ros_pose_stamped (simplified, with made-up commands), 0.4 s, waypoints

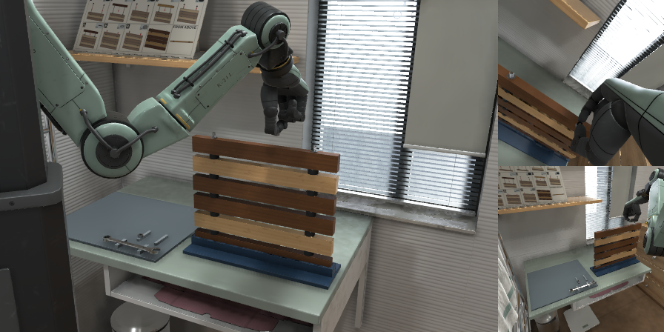R 190 -565 1077, 0 1 -100, 68 -73 0, 1, tips 22 40 129, 25 66 132, 8 54 78, -13 51 69. Base. Camera -745 -151 1342, 89 -33 -31, -34 -94 1
pose: {position: {x: 0.1897, y: -0.5652, z: 1.0766}, orientation: {x: -0.930, y: -0.367, z: -0.001, w: 0.003}}
gripper: {position: 0.0009}
thumb: {thumb_x: 0.0221, thumb_y: 0.0400, thumb_z: 0.1289}
index: {index_x: 0.0249, index_y: 0.0663, index_z: 0.1316}
middle: {middle_x: 0.0084, middle_y: 0.0537, middle_z: 0.0778}
ring: {ring_x: -0.0133, ring_y: 0.0506, ring_z: 0.0691}
base: {forward: 0.0000, left: 0.0000, turn_left: 0.000}

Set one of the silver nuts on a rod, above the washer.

pose: {position: {x: 0.1548, y: -0.6435, z: 1.0710}, orientation: {x: -0.901, y: -0.434, z: -0.001, w: -0.001}}
gripper: {position: 0.0004}
thumb: {thumb_x: 0.0232, thumb_y: 0.0442, thumb_z: 0.1266}
index: {index_x: 0.0257, index_y: 0.0615, index_z: 0.1291}
middle: {middle_x: 0.0084, middle_y: 0.0537, middle_z: 0.0777}
ring: {ring_x: -0.0133, ring_y: 0.0502, ring_z: 0.0693}
base: {forward: 0.0000, left: 0.0001, turn_left: -0.001}
